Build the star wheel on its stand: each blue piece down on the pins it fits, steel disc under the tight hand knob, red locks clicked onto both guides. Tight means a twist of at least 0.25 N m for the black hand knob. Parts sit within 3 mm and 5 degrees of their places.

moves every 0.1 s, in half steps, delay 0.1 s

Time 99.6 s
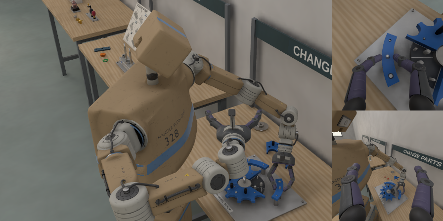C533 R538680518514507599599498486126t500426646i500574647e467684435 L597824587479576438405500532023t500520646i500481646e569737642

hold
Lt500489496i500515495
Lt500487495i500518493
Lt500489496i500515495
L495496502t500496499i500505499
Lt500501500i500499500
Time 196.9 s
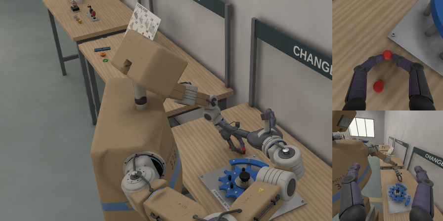C533 R546680511472507596596498529126t500426646i500574647e516684406 L570834667558577473458500409016t500516646i500484646e505741651

Lt500491497i500512496
Lt500490496i500514495
L497488497t500489496i500516494
L499476488t500488495i500517493
L499462482498502499500t500490496i500515494
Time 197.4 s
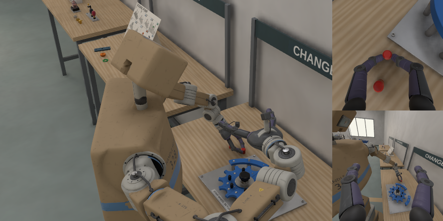C533 R547680511472507596596498529126t500426646i500574647e516684406 L570833667558577474458500409015t500515646i500484646e504741651

L497446472498506499500t500493497i500511496
L498432464501506498500t500492497i500512496e416532506
L500432445501508498500t500490496i500515494
L504440427501512498500t500488495i500517493
L506450413501514498500t500487495i500520492
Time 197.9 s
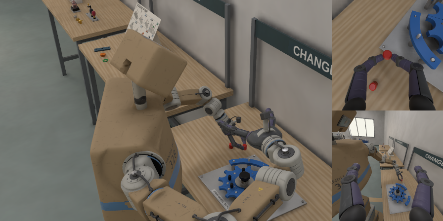C533 R546680511472507596596498529126t500426646i500574647e516684406 L570820657556577471454500411015t500515646i500484646e486747654

L507462407498514499500t500485494i500522490e485514489
L504472412498514499500t500484493i500524489
L503480425498512499500t500486494i500521491
L501494450498508499500t500488495i500518492
L501504478t500499500i500503499
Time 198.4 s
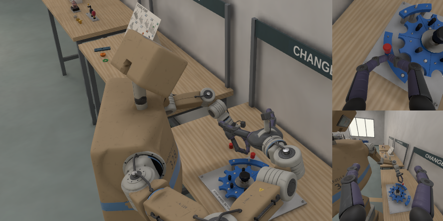C533 R546680511472507596596498529126t500426646i500574647e516684406 L571813637553577465444500417000t500507642i500495642e481751651

L499508493t500508504i500491505
L498504499t500507503
Li500493503
hold
hold
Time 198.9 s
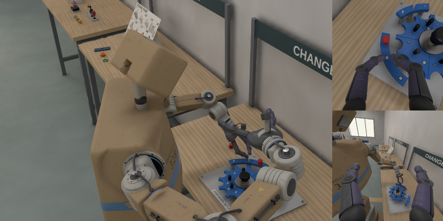C533 R546680511472507596596498529126t500426646i500574647e516684406 L571814635553577464444500417011t500514646i500487647e482752650

L502484495499498497500
L510468491498494495500t500503500i500497500
L523462482493488490500t500510500i500490500
L542468470490482483500
L545486468489482480500
L539504471490484483500
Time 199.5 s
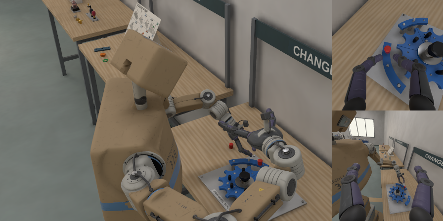C533 R546680511472507596596498529126t500426646i500574647e516684406 L576808632560572465450500413027t500522646i500479647e480755647

L523514484494488489500
L510514491
L502510496
L498502499501500498500
hold
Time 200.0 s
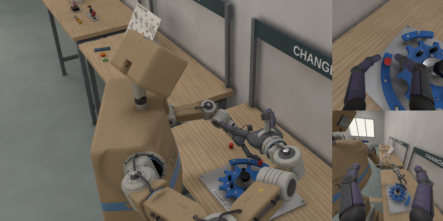C533 R546680511472507596596498529126t500426646i500574647e516684406 L583811627569564467458500409031t500524646i500476647e480759641

L498496499
hold
hold
L497510501500498500500
L497526501
L497534501
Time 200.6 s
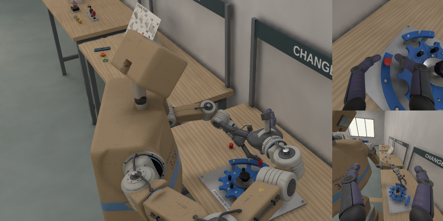C533 R546680511472507596596498529126t500426646i500574647e516684406 L583812628570564468458500409032t500524646i500476647e480759640

L497532501t500495500i500505500
L498524499t500490500
L498514499t500496500i500505500
Lt500495500i500505500
Lt500499500i500501500
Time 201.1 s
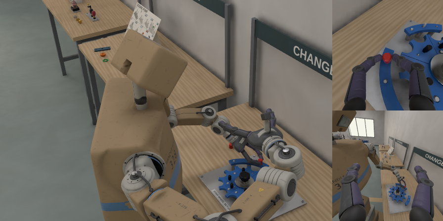C533 R546680511472507596596498529126t500426646i500574647e516684406 L583820628570564468458500409021t500517646i500480647e482760638

Lt500493498i500510497
Lt500487495i500519492
Lt500483492i500525488
hold
L496494500t500483493i500524490
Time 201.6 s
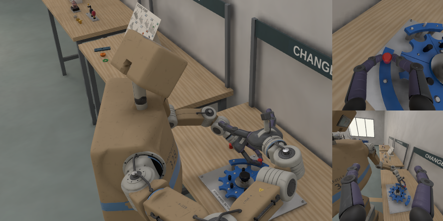C533 R546680511472507596596498529126t500426646i500574647e516684406 L583820628570564468458500409015t500515645i500484646e482760638

L493478501t500489496i500516494
L486462507t500493498i500510497
L466454518
L448456527
L449480530t500491497i500512496
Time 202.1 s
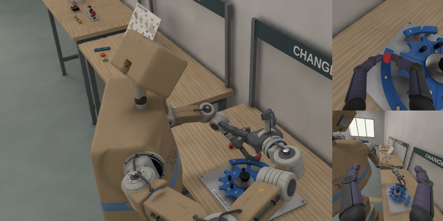C533 R546680511472507596596498529126t500426646i500574647e516684406 L580814629570564468459500409016t500516646i500483646e478759640

L464510521t500489496i500515495
L482522512t500491497i500512496
L492518503t500492497i500511496
hold
hold
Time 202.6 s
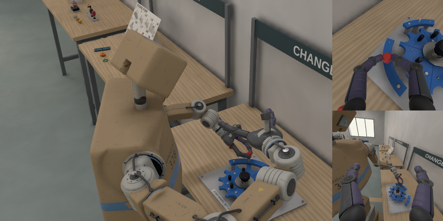C533 R546680511472507596596498529126t500426646i500574647e516684406 L572815634570564468458500409016t500515646i500483646e471758643

hold
L498498499
L499500497
L499504497
L499506497
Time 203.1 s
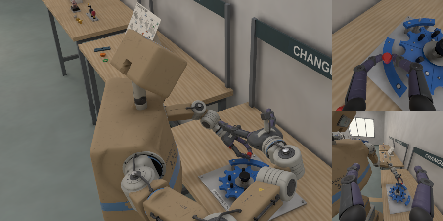C533 R546680511472507596596498529126t500426646i500574647e516684406 L572816634570564468458500409016t500515646i500483646e471758642

L498508499
L498508499
L498508499
L498508499
L498508499
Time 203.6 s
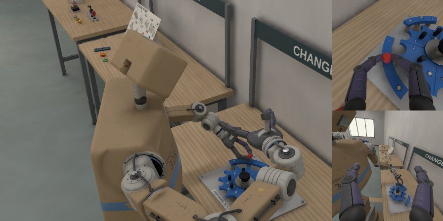C533 R546680511472507596596498529126t500426646i500574647e516684406 L572818634570564468458500409016t500515646i500483646e472759642

L498506499
L498506499
hold
hold
L496500498t500491497i500513496
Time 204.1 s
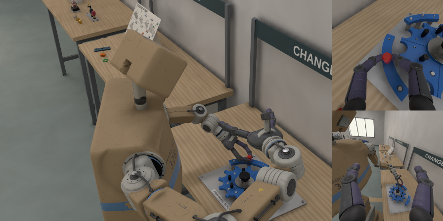C533 R546680511472507596596498529126t500426646i500574647e516684406 L573820634570564468458500409015t500515646i500484646e473759641

Lt500489495i500515494
Lt500491497i500513496
Lt500497499i500504499
Lt500502500i500499500
Lt500504500i500497500
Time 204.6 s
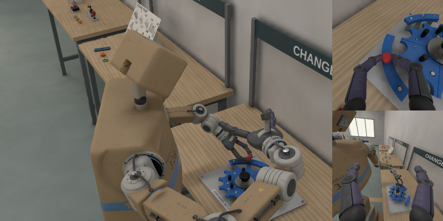C533 R546680511472507596596498529126t500426646i500574647e516684406 L573820634570564468458500409015t500514646i500483646e473759641

Lt500506500i500495500
Lt500504500
Lt500504500i500498500
hold
L498494499t500502500
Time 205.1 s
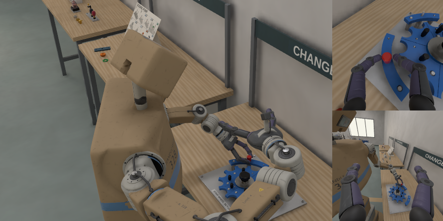C533 R546680511472507596596498529126t500426646i500574647e516684406 L572821634570564468458500409027t500521646i500478646e473759641

L495484502i500499500
L491472505
L492466503
L495466502t500496500i500504500
L498476499
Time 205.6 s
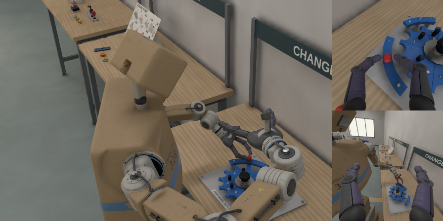C533 R546680511472507596596498529126t500426646i500574647e516684406 L571816635570564468459500409029t500522646i500477646e471758642

L500486500t500496500i500504500
Lt500496500i500504500
Lt500496500i500504500
Lt500496500i500504500
Lt500496500i500504500
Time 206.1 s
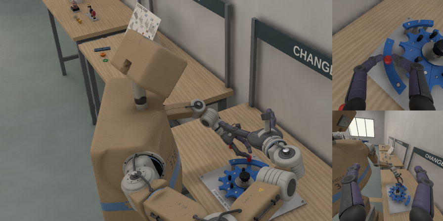C533 R546680511472507596596498529126t500426646i500574647e516684406 L572813635570564468458500409015t500516646i500484646e471758643

Lt500496500i500504500
L498500499t500496500i500504500
L498502499t500496500i500504500
L498504499t500496500i500505500
L496506498t500496500i500505500
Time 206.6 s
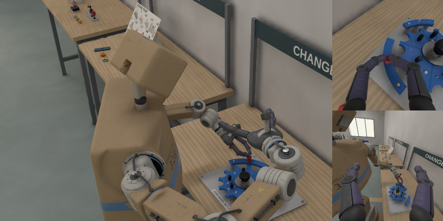C533 R546680511472507596596498529126t500426646i500574647e516684406 L572814635570564468458500409003t500509646i500489646e471758643

L496508498t500496500i500505500
L496514500t500498499i500505498
L494518499t500491495i500515492
L493522501t500485492i500523487
L491524500t500484491i500525486
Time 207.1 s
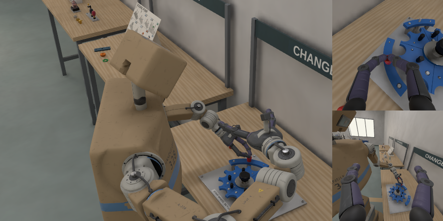C533 R546680510472507596596498529126t500426646i500574647e516684406 L572815635571563468458501409001t500508646i500491647e471758643

L491526500
L491528500
hold
hold
hold
L492518499t500482491i500527485
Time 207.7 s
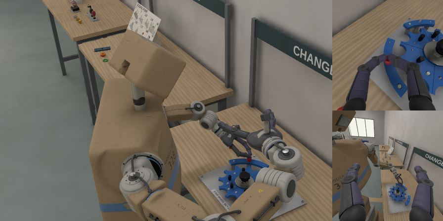C533 R546680510472507596596498529126t500426646i500574647e516684407 L572815635572562468459501409001t500509645i500491646e472758643

L492508499
L494500499t500489494i500518490
L495492498t500504499i500500497
L492492499t500516501i500485500
L494488499t500517502i500482502
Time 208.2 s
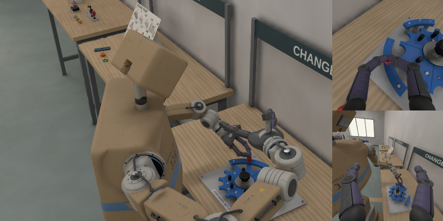C533 R547680511472507596596498529126t500426646i500574647e516684406 L572815635570564468458500409000t500509644i500493644e471758643

hold
L498494499
hold
hold
hold
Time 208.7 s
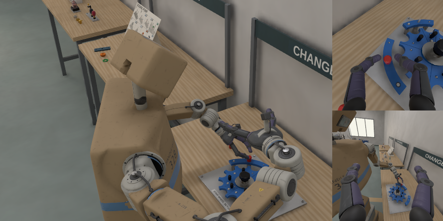C533 R547680511472507596596498529126t500426646i500574647e516684406 L572814635570564468458500409031t500524646i500477646e471758643

hold
L498502499
L498508499
L498514499
L498520499t500494500i500505500
L498522499t500498500i500502500
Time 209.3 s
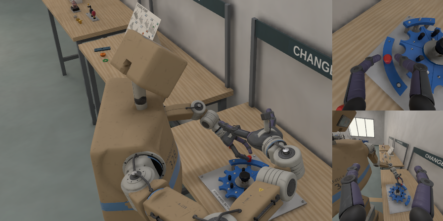C533 R546680511472507596596498529126t500426646i500574647e516684406 L572816635570564468458500409031t500524646i500477646e471758643

L496522498t500492498i500511497
L496512498t500495500i500504500
L498504499i500503501
Lt500498499i500503499
Lt500492496i500515494
